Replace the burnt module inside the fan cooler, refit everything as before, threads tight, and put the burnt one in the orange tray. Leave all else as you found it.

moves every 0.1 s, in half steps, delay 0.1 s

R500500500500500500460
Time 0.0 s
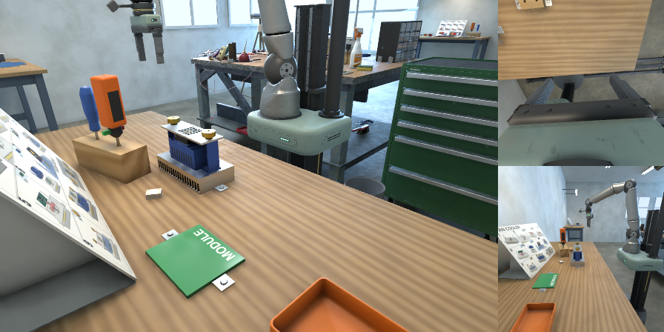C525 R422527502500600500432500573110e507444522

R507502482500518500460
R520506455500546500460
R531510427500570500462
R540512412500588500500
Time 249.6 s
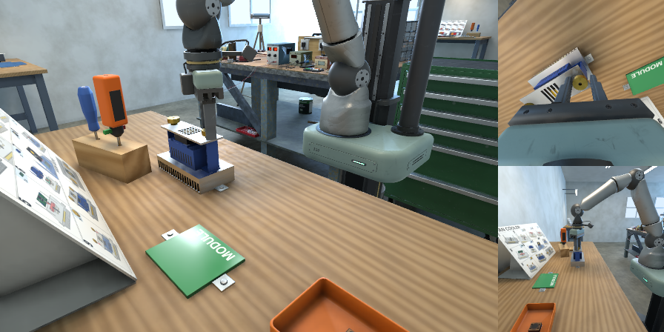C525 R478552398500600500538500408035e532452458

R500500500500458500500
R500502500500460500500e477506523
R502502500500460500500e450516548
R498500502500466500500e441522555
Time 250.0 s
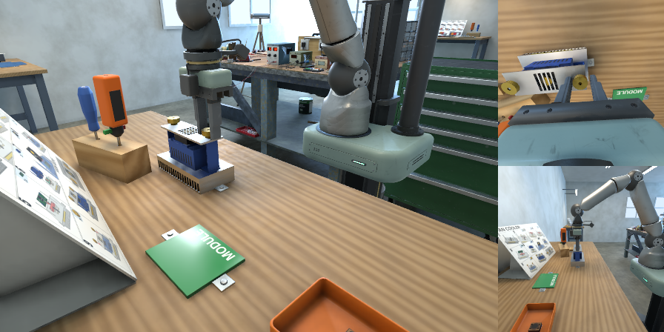C525 R478552398500600500573500431035e526454464

R498498500498482500500
hold
hold
hold
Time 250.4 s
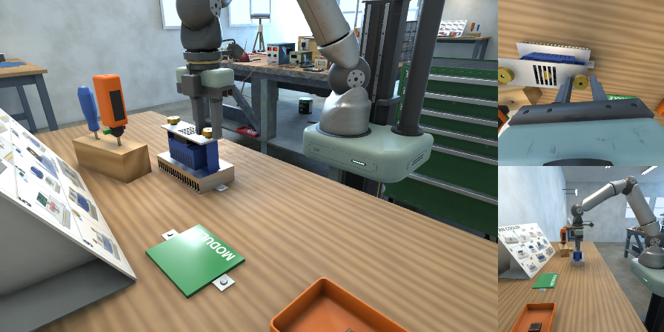C525 R478552398500600500580500440035e522456468

R500500500500550500465
R500500500500600500500
R500500498500614500500
R500500498500616498500
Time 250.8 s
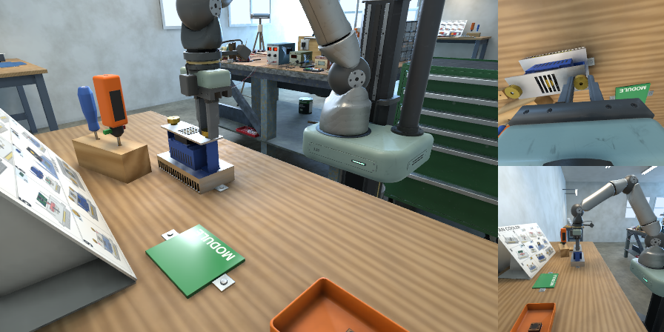C525 R478552398500600500553500415026e524454466

R500500498500616500500
R500500498500616500500
R500500498500616500500
R500500498500616500500
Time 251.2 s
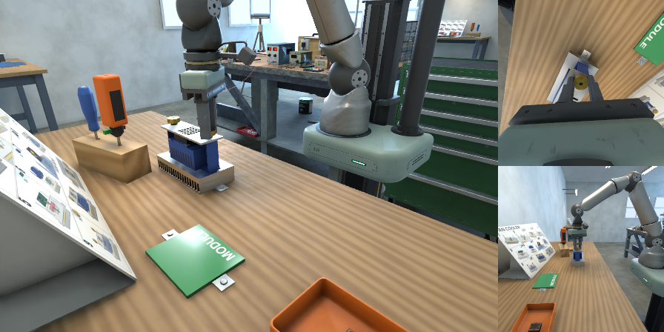C525 R478552398500600500467500406026e528453461

R500500498500616500500
R500500500500616498500
R500500500500616498500
R500500500500616500500
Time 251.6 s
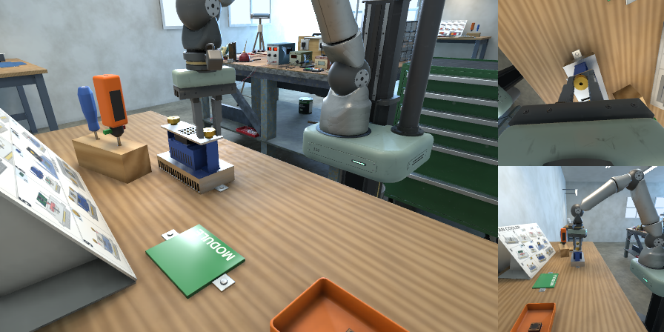C525 R478552398500600500406500467025e532452457

R500500500500618500500
R500500500500616498500
R502500500500616498500
R502500500500616498500
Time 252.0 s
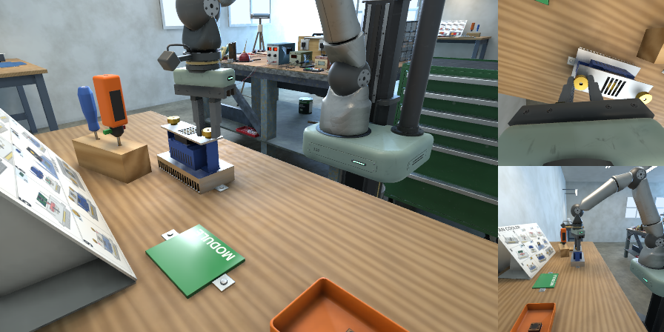C525 R478552398500600500415500553025e535452454

R502500500500616498500
R502500500500616498500
R502500500500616500500e506500492
R502500500500616500500
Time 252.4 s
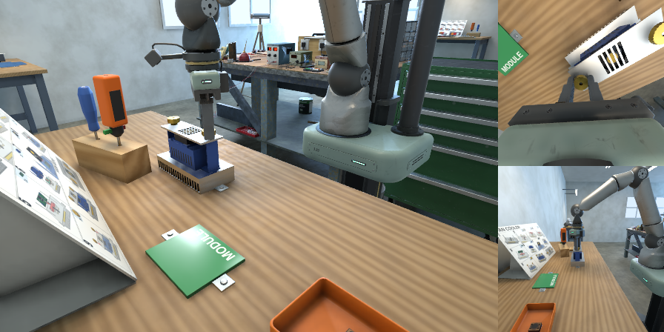C525 R477552398500600500488500599025e538452451

R502500500500616498500
R502500498500616500500
R502500498500618500500
R502500498500618500500
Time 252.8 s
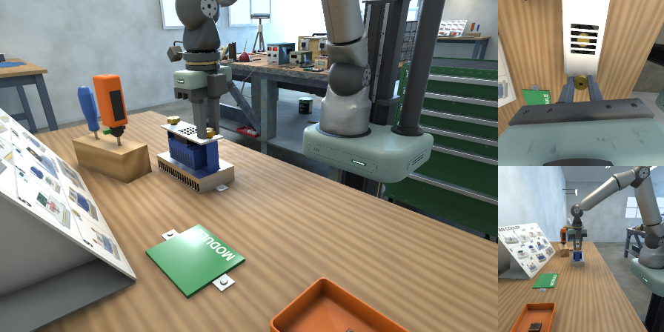C525 R478552398500600500570500571025e540452448

R502500498500616500500
R502500498500614500500
R502500498500616500500
R502500498500612500500
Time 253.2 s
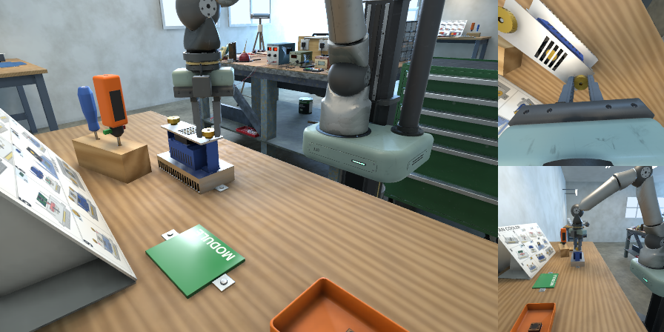C525 R478553398500600500599500489025e543452445

R502500496500584500500
R500500498500556500500
R500500498500542500500
R500502498500540500500e519506473
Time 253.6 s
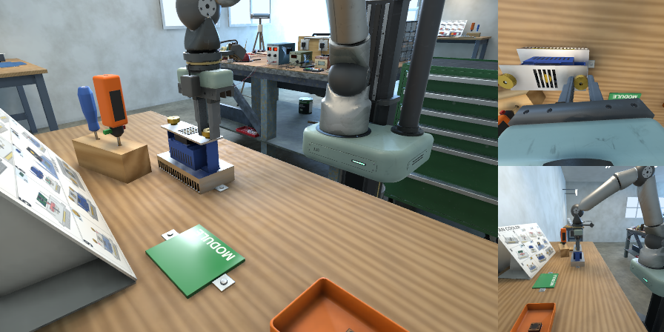C525 R478553398500600500569500428025e546452442

R502502498500540500500e541518442
R500502498500534500500e547524434
R500500498
R500500498500504500500
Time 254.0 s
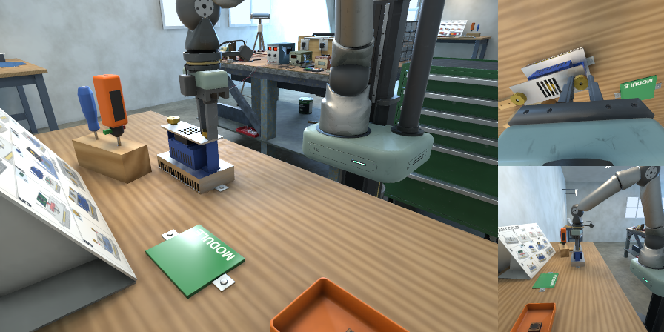C525 R478553398500600500549500413025e552455432

hold
hold
R500500498500448500510
R500500498500398500500
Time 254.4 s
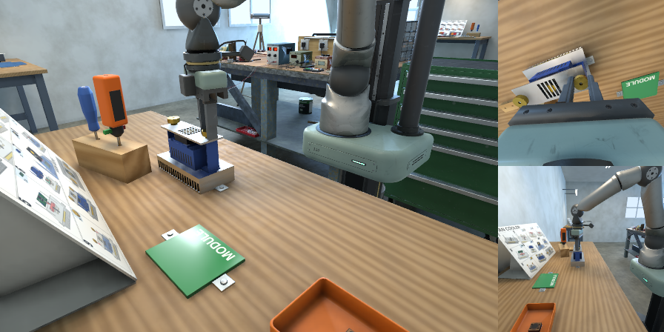C525 R478553398500600500547500412025e553456431

R500500500500384500500
R500500500500384500500
R500500500500384500500
R500500500498384500500
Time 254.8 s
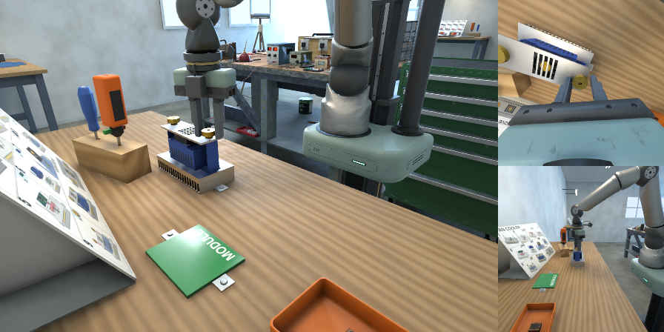C525 R478553398500600500597500475035e549454436

R500500502498384500500
R500500502500384500500
R500500500500384500500
R500500498500384500500
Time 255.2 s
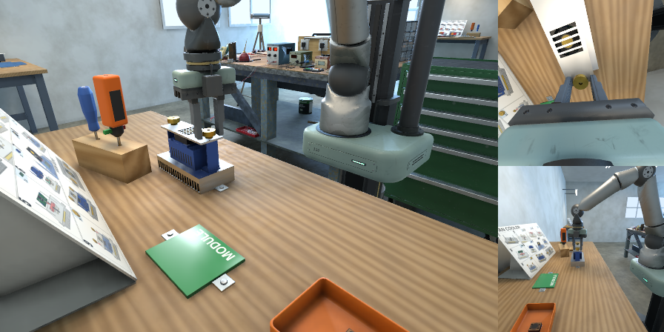C525 R478553398500600500580500560035e546452441

R498500500500384500500
R498500500500384500500
R500500500500384500500
R500498500500384500500
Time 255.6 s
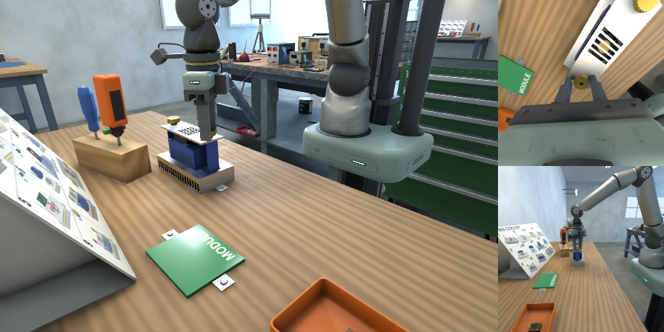C525 R478553398500600500503500600035e543452445

R500498502500384500500
R500500500500384500500
R500502500500384500500
R500500500500384500500
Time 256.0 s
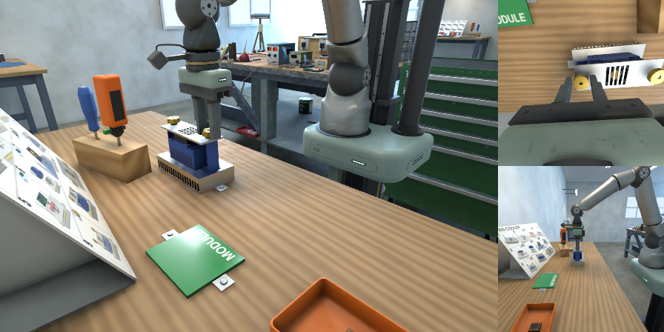C525 R478552398500600500424500565035e540452449

R500500500500384500500
R500500500500384500500
R500500500500384500500
R500500500500384500500
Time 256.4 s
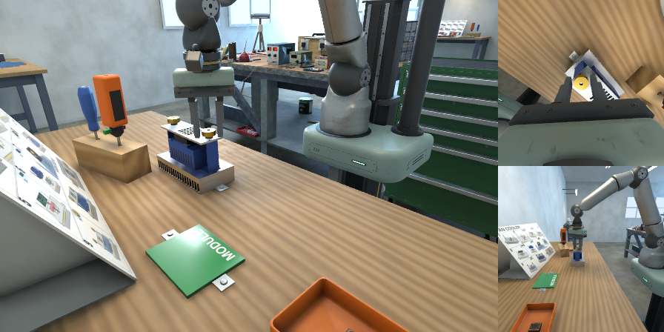C525 R478552398500600500402500481035e537452452

R500500500500384500500
R500500500498384500500
R500500500498384500500e492500510
R500500500500384500500
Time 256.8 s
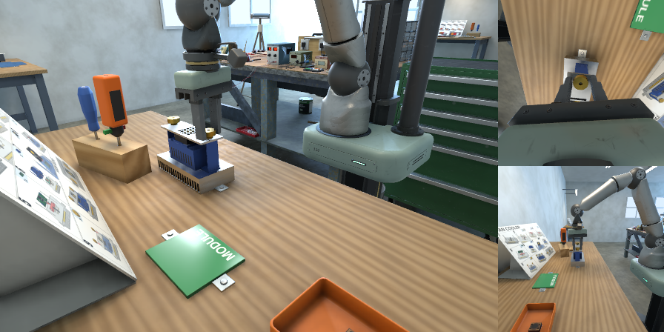C525 R478552398500600500453500412035e534452455

R500500500500384500500
R500500502500390500500
R500500500500416500500
R500500498500444500500
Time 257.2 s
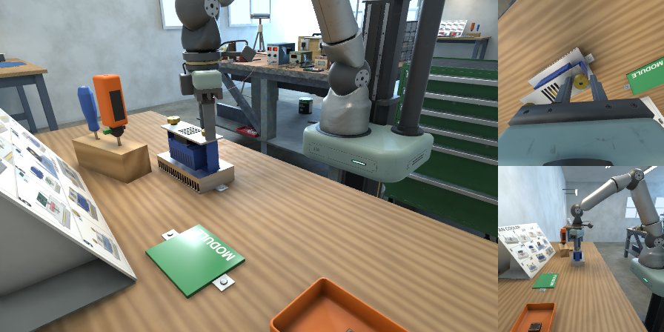C525 R478552398500600500538500408035e532452458

R500500500500456500500
R502502502500460500500e475508527
R502504500500460500500e446518552
R498500502498468500500e444522554
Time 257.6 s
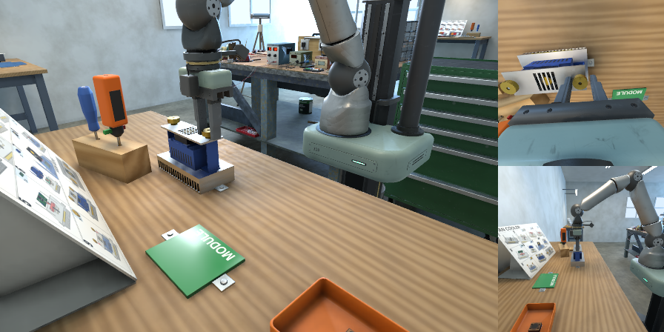C525 R478553398500600500570500429035e528453461

R498496500498484500500
hold
hold
hold
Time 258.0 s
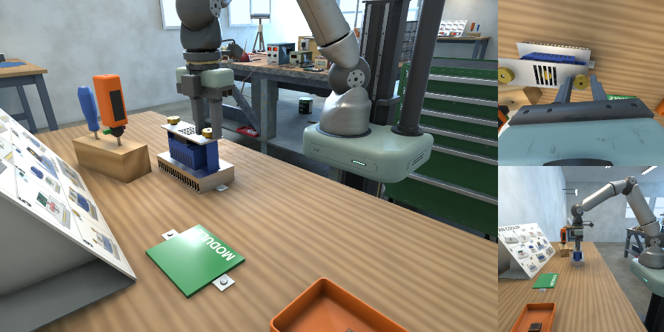C525 R478552398500600500580500441035e521456468

R500502500500550500465
R500502498500600500500
R500500498500616500500
R500500500500616500500
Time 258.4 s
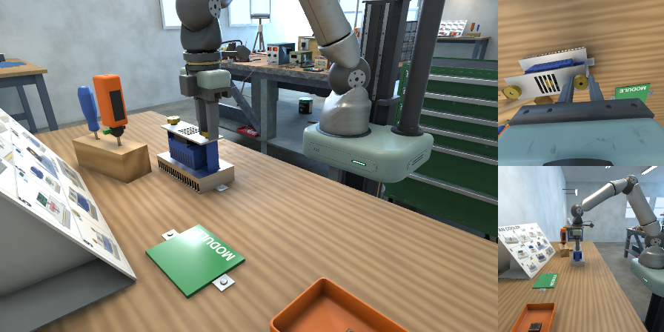C525 R478553398500600500553500415026e524455466

R500500500500616500500
R500500500500616500500
R500500498500616500500
R500500498500618498500
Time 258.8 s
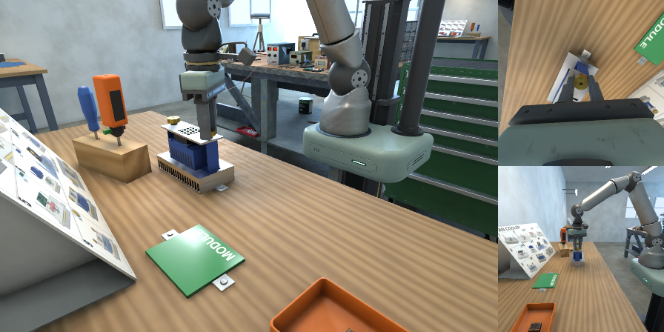C525 R478553398500600500467500406026e528453461

R500500500500616498500
R500500500500616500500
R500500500502616500500
R500500500502616500500
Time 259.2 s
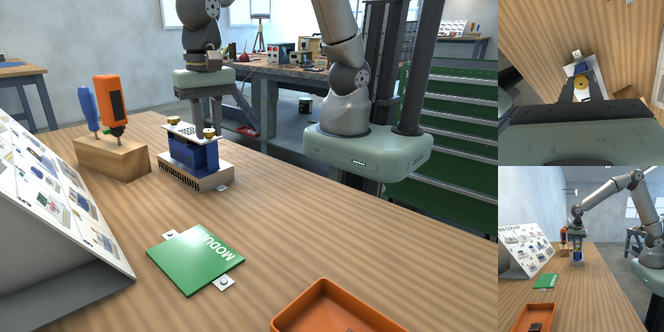C525 R478553398500600500405500467026e532452457

R500500500500616500500
R500500498500616500500
R500500498500616500500
R500500498500616500500
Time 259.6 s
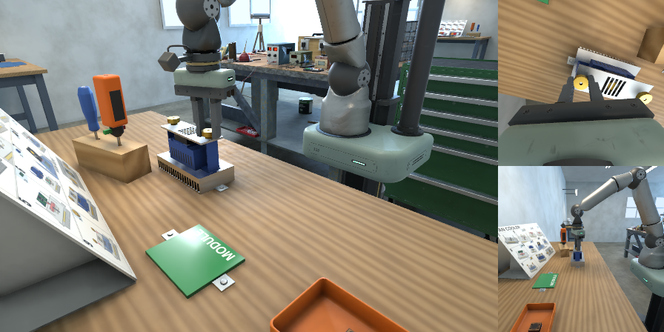C525 R478553398500600500422500562026e536452453

R500500500500616500500
R500500500500616500500
R500500498500618500500
R500500498500618500500
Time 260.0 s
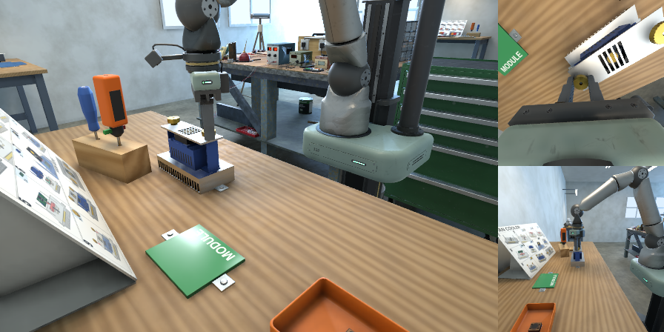C525 R478553398500600500488500599026e538452450

R500500498500616500500e506500492
R500500498500610500500
R500500498500582500500
R500500498500554500500
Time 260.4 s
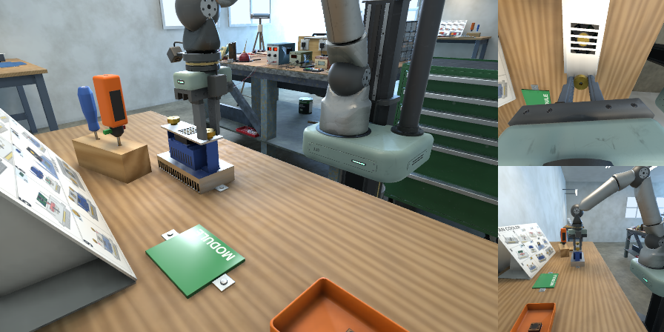C525 R478553398500600500569500572026e540452448

R500500498500542500500
R500500498500538500500
R500500498500538500500
R500500498500544500500
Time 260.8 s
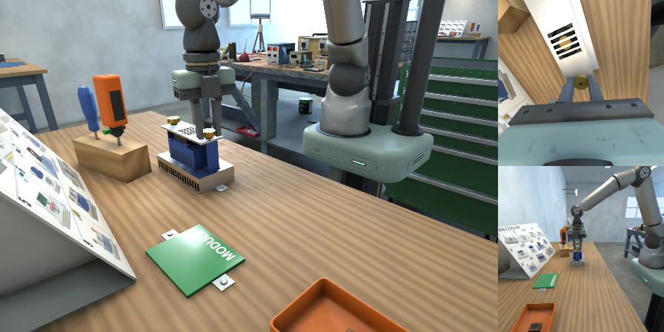C525 R478553398500600500591500542026e541452447

R500500498500570500500
R500500498500600500500
R500500498500612500500
R500500498500610500500
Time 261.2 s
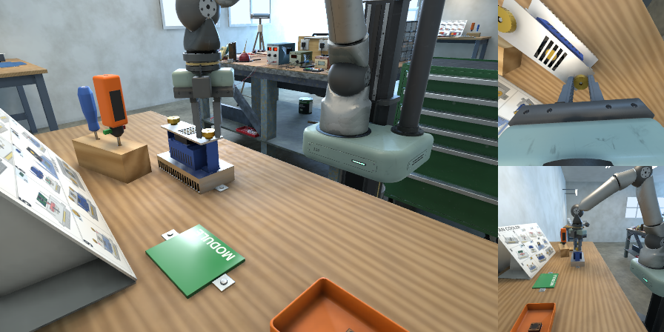C525 R478553398500600500599500489026e543452445

R500500498500586500500
R500500498500556500500
R500500498500544500500
R500502500500542500500e519508471
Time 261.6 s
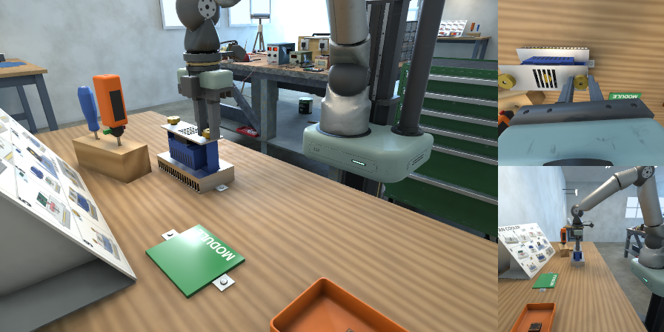C525 R478553398500600500572500431026e545452442

R500502500500540498500e541518440
R500502500500532500500e543522436
R500500498500516500500
hold
